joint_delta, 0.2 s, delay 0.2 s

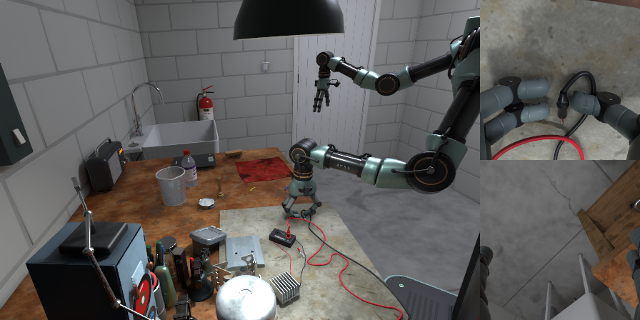R joints 57 0 58 0 -116 -90, 657 -237 1092, 0 0 -100, 0 100 0, 126, tips 0 -75 146, 12 74 147, -12 74 147. L joints 7 32 89 32 -95 44, 453 425 868, 0 -1 -100, -70 -71 0, 17, tips 0 18 129, 12 -17 131, -12 -16 130. Torso joints 816. Camera 124 1151 1410, 57 -72 -39, -80 -60 -6

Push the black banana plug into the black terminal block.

L500499499499501500490t500495500i500505500m500505500
